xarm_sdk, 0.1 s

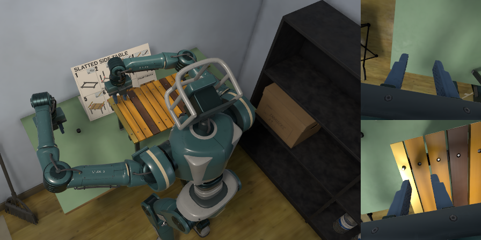R 461 92 266, 1 0 -100, -14 -99 0, 33. L 459 408 273, -1 1 -100, -11 -99 -1, 42. Base. Camera -384 540 1416, 41 -42 -81, -64 -77 7
right.set_servo_cartesian([460.9, 92.2, 265.6, -179.7, -0.3, -8.1])
right.set_gripper_position(255)
left.set_servo_cartesian([458.9, 408.1, 273.2, -179.7, 0.4, -6.4])
left.set_gripper_position(324)
base.move(0.0, 0.0, 0.0)

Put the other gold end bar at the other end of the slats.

right.set_servo_cartesian([481.3, 33.0, 272.3, -179.8, -0.2, -8.1])
left.set_servo_cartesian([458.9, 407.7, 273.5, -179.6, 0.4, -6.4])
base.move(-0.1, -0.1, 0.0)
